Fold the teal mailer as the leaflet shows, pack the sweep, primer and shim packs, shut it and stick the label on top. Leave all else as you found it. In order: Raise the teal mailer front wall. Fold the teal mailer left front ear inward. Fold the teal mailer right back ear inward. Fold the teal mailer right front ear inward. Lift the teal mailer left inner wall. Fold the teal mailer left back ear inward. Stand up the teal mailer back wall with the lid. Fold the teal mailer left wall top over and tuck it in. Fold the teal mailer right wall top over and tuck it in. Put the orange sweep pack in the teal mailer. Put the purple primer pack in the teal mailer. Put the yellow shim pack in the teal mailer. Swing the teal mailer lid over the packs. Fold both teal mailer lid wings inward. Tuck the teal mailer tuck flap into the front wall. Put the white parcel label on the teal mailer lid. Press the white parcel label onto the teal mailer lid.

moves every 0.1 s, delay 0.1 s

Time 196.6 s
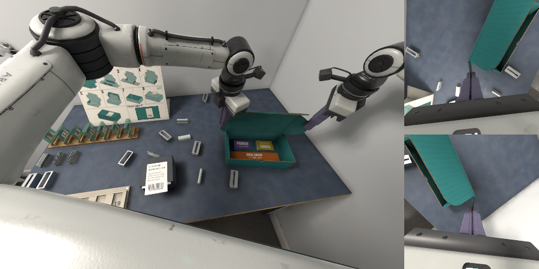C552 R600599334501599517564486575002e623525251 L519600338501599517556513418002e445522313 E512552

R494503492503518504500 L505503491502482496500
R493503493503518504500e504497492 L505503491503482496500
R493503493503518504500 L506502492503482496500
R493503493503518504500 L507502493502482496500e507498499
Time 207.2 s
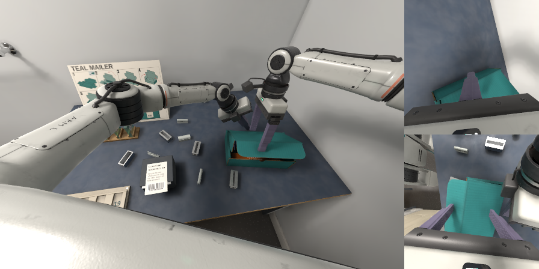C552 R551605324499597477504523597110e595529279 L555623354562578506579439490000e451552311 E512552

hold
R500509496503500500496 L500517500
R501516493507500500487 L501532498
R501514496510501500500 L501525495
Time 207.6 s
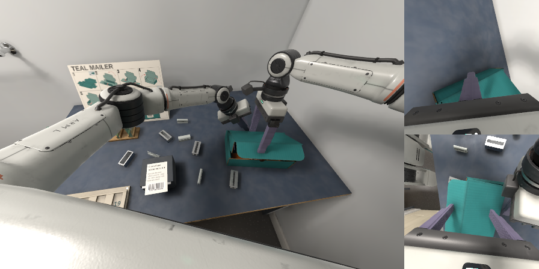C552 R551609323499598482504518598110e599530277 L555630353562578505579439491000e453556310 E512552

R501508502512501500476 L500509494
R500505506512500499500 L499503495
R500504509512500499485
R501504510512500500500
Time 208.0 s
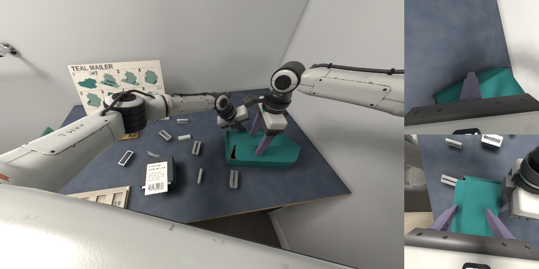C552 R551611324501600499504501600077e604530274 L555632353562578506578439490000e452557310 E512552

R500504509511500500495
R500510503507500500500
R500516497504500500500e505504496
R500515496e502502498
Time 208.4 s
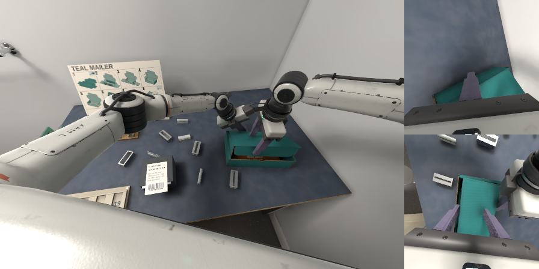C552 R551615324500600509504491600073e607531271 L555632353562578506578439491000e452557310 E512552

R501510498499500500509 Le501497501
R500510496493500501500
R500510493489500501519
R501510492486500500500
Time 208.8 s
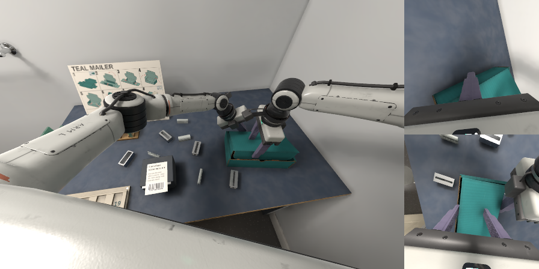C552 R551618322500600503504497600078e606532272 L555632352562578506578439491000e453557310 E512552

R501510492485501500518
R500509495487501500500
R500507495489500501504 L499498500
R500494495 L490485503
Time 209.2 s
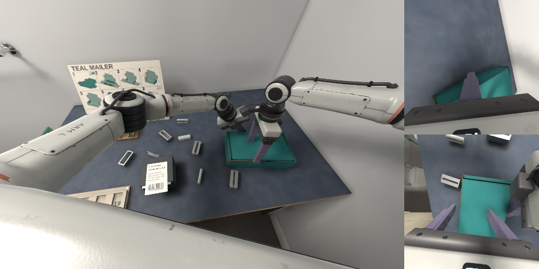C552 R551620320499599485504515599100e601535276 L555632352562578506579439490000e452557310 E512552

R500481497499500500500 L480470506
R499473498 L475463508
R500473499501500499500 L476466507
R501484500501500500500 L486480504e485486503
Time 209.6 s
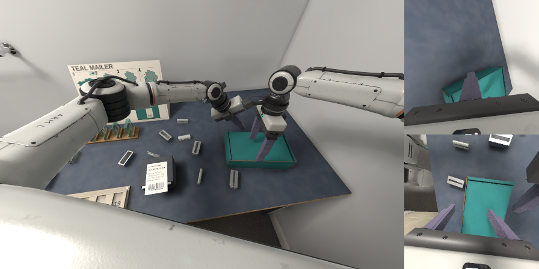C552 R551610319500599486504514599100e602530275 L545618355562578506579439490000e440549313 E512552

R500495500
R500500500500500500500
hold
hold
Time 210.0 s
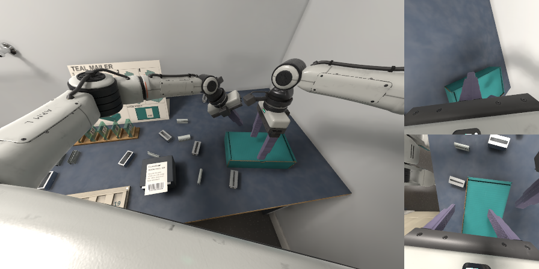C552 R551609319499599486504514599100e603530275 L544616355562578506579439490000e439547313 E512552

L500500500
R503498509501500500460 L499498498504502500530
R508493524502500500460 L496493495510507502500
R513489536503500500460 L494490492514510503500
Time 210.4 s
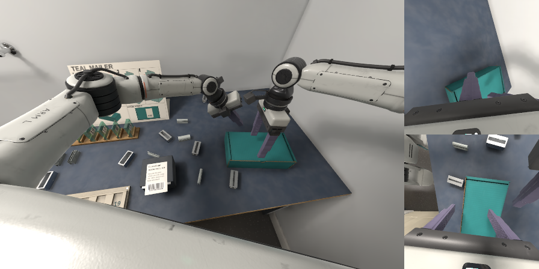C552 R553608324499599488504512599096e601530276 L543615354561579509579441482000e437545314 E512552

R515489541504500500460e486495509 L495489491515510503500
R515489543505501499460e483494510 L495489491515510503500
R515487544505501499460e480497511 L495489491515510503500
R514488543505500500460e478498511 L494490491515510503500
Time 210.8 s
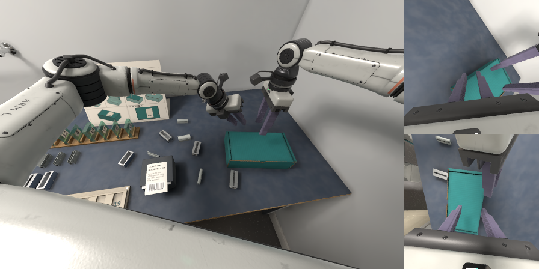C552 R559602343500600493505507600052e593528280 L541610350560578518576452457030e432538314 E512552

R514490540505500500460 L494491490515510503500
R513490535504501499500 L494492489514510503500
R510492529503500499500 L494493488514511503500
R507495520503500499500 L494494488515511503500
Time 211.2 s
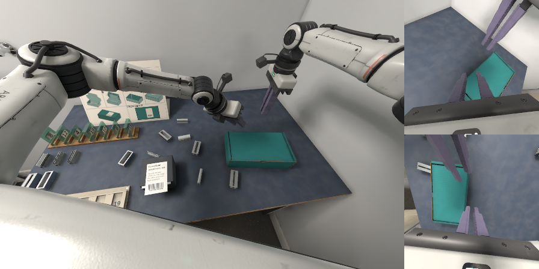C552 R565598358499600498505502600012e581529286 L538606345560576526569468436030e427532314 E512552

R503498509 L494497487515510503500
R501500503 L494497487515510503500
L494497487515510503500e491498498
Re501498499 L493498487515510503500
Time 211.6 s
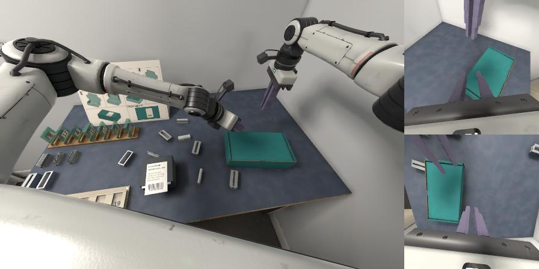C552 R566596360500600500505500600012e578528286 L535603339561571534559488420030e423531313 E512552

L493499487515510503500
L494499487515510503500
L494502487515510503500
L495500487515510503500
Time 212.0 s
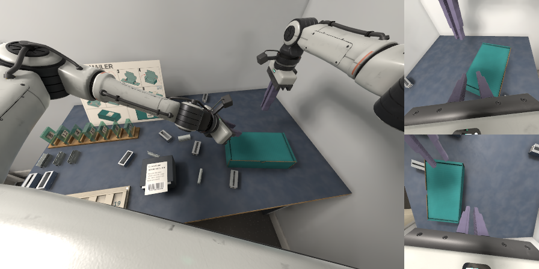C552 R565597360500600500505500600012e578528286 L532604333564565541545511412030e419534312 E512552

L494500486515510503500
L494499486515510503500
L494500486515510503500
L494500487515510503500
